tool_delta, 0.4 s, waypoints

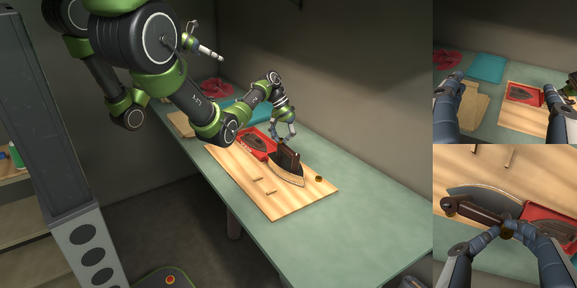R 233 604 941, 1 100 0, -81 0 59, 12, tips 0 -16 144, 12 8 144, -12 18 147. L -44 312 1140, 65 58 50, 61 -1 -79, 126, tips 0 75 145, 12 -74 147, -12 -74 147. Base. Camera 1646, -2 55 84, 100 4 0

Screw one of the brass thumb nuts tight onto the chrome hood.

R500501498500500501499t500499500i500501500m500500500 L500500499500500501500 B500500500
